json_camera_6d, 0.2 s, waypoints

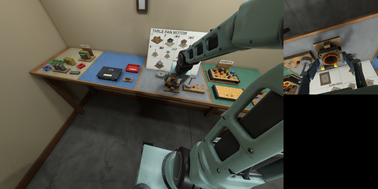R 218 -93 661, 10 20 97, -97 -18 14, 90. Base. Camera 522, 0 -63 -78
{"arm": {"position": [0.218, -0.093, 0.661], "rotation": [-0.199, 0.965, -0.173, -0.974, -0.176, 0.140], "gripper": 0.090}, "base": [0.000, 0.000, 0.000]}

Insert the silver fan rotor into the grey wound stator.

{"arm": {"position": [0.223, -0.110, 0.635], "rotation": [-0.203, 0.962, -0.183, -0.974, -0.180, 0.135], "gripper": 0.050}, "base": [0.000, 0.000, 0.000]}
